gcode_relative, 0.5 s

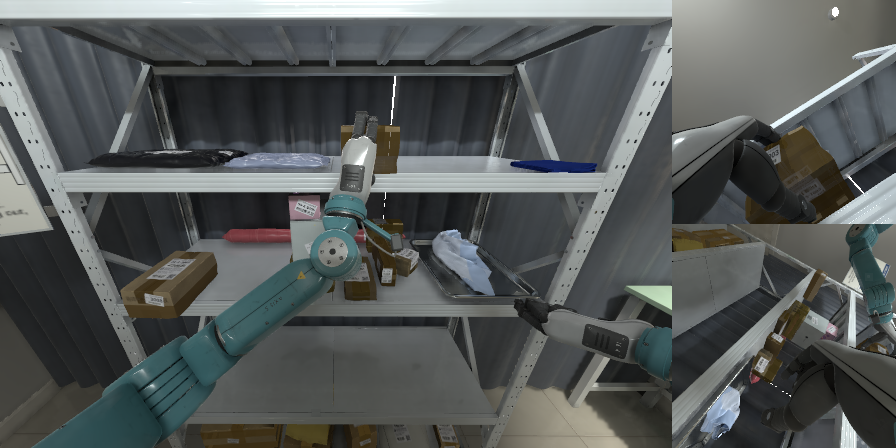R 487 -399 112, 93 -25 -26, 26 97 0, 32, tips 15 14 125, 15 79 125, 7 43 74. L 585 -60 403, 95 -23 22, 22 -2 -98, 80, tips 15 5 124, 21 -91 126, 5 -89 126. Base. Head 0 22. Camera 139 0 425, 93 0 -37, 0 -100 0

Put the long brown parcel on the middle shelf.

T2 G91 G1 X8.5 Y-1.6 Z-13.9 A0.8 B2.0 C-0.1 S64.5
T2 M100 (thumb) 1.0 -0.1 0.0
T2 M100 (middle) -1.2 -0.2 -0.2
